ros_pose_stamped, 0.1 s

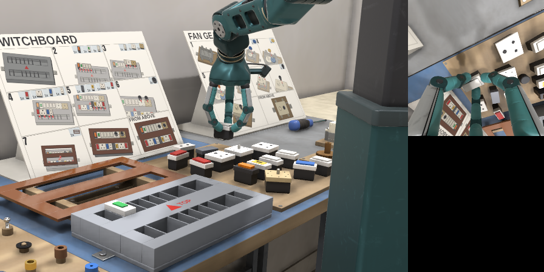R 563 138 66, 0 0 -100, -98 19 0, 22, tips 0 -20 152, 16 9 152, -17 10 152. Base. Camera -674 336 340, 97 -11 -23, -11 -99 4
pose: {position: {x: 0.5632, y: 0.1377, z: 0.0663}, orientation: {x: 0.638, y: -0.770, z: 0.001, w: 0.001}}
gripper: {position: 0.0222}
thumb: {thumb_x: 0.0000, thumb_y: -0.0198, thumb_z: 0.1519}
index: {index_x: 0.0162, index_y: 0.0094, index_z: 0.1515}
middle: {middle_x: -0.0171, middle_y: 0.0099, middle_z: 0.1519}
base: {forward: 0.0000, left: 0.0000, turn_left: 0.000}

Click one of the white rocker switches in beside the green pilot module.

pose: {position: {x: 0.5625, y: 0.1379, z: 0.0677}, orientation: {x: 0.638, y: -0.770, z: 0.001, w: 0.001}}
gripper: {position: 0.0075}
thumb: {thumb_x: 0.0000, thumb_y: -0.0085, thumb_z: 0.1470}
index: {index_x: 0.0023, index_y: 0.0014, index_z: 0.1445}
middle: {middle_x: -0.0021, middle_y: 0.0009, middle_z: 0.1440}
base: {forward: 0.0002, left: 0.0000, turn_left: 0.000}
